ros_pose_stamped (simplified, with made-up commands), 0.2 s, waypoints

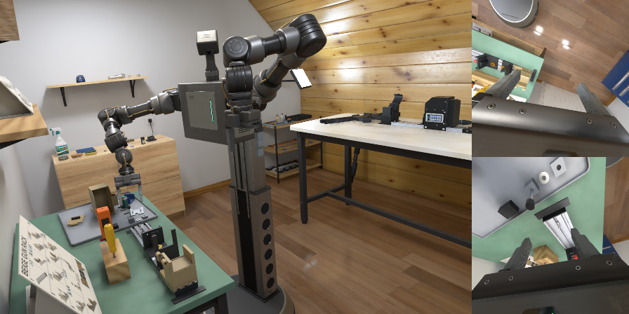R 470 -155 981, 18 38 -91, -90 43 0, 77. L 353 514 1281, 0 0 -100, 0 100 0, 110. Base. Camera 991 1220 1527, -62 -74 -27, -74 66 -9
right_pose: {position: {x: 0.4698, y: -0.1550, z: 0.9810}, orientation: {x: -0.523, y: 0.824, z: 0.116, w: 0.184}}
right_gripper: {position: 0.0767}
left_pose: {position: {x: 0.3534, y: 0.5141, z: 1.2813}, orientation: {x: 0.000, y: -1.000, z: 0.001, w: 0.000}}
left_gripper: {position: 0.1100}
base: {forward: 0.0000, left: 0.0000, turn_left: 0.000}

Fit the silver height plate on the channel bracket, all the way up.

right_pose: {position: {x: 0.4462, y: -0.2020, z: 0.9865}, orientation: {x: -0.525, y: 0.823, z: 0.117, w: 0.184}}
left_pose: {position: {x: 0.3528, y: 0.5132, z: 1.2819}, orientation: {x: 0.000, y: -1.000, z: 0.000, w: 0.000}}
